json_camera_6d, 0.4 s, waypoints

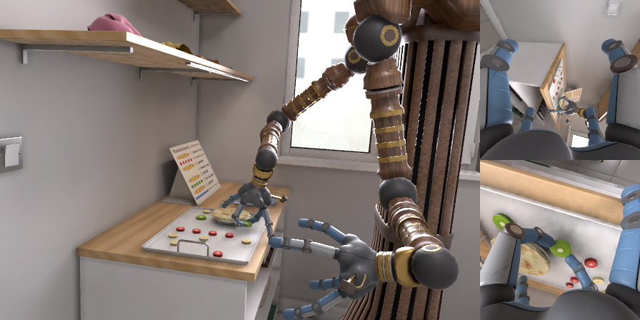R 24 251 1520, -26 90 35, -70 8 -71, 38, tips 0 -29 163, 135 0 166, 0 29 162, -134 0 167. L 132 241 890, -85 13 52, -48 -61 -63, 195, tips 0 110 179, 110 0 179, 0 -110 179, -110 0 179. Base. Camera 512, 5 -99 -16
{"right": {"position": [0.024, 0.251, 1.520], "rotation": [0.668, 0.426, -0.610, -0.698, 0.075, -0.712], "gripper": 0.038, "thumb": [0.000, -0.029, 0.163], "index": [0.135, 0.000, 0.166], "middle": [0.000, 0.029, 0.162], "ring": [-0.134, 0.000, 0.167]}, "left": {"position": [0.132, 0.241, 0.890], "rotation": [-0.232, 0.782, -0.579, -0.479, -0.610, -0.632], "gripper": 0.195, "thumb": [0.000, 0.110, 0.179], "index": [0.110, 0.000, 0.179], "middle": [0.000, -0.110, 0.179], "ring": [-0.110, 0.000, 0.179]}, "base": [0.000, 0.000, 0.000]}

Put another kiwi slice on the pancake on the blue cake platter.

{"right": {"position": [0.026, 0.208, 1.516], "rotation": [0.669, 0.422, -0.612, -0.699, 0.076, -0.711], "gripper": 0.035, "thumb": [0.000, -0.027, 0.162], "index": [0.134, 0.000, 0.166], "middle": [0.000, 0.027, 0.161], "ring": [-0.134, 0.000, 0.167]}, "left": {"position": [0.132, 0.241, 0.890], "rotation": [-0.234, 0.781, -0.579, -0.478, -0.611, -0.632], "gripper": 0.195, "thumb": [0.000, 0.110, 0.179], "index": [0.110, 0.000, 0.179], "middle": [0.000, -0.110, 0.179], "ring": [-0.110, 0.000, 0.179]}, "base": [0.000, 0.000, 0.000]}
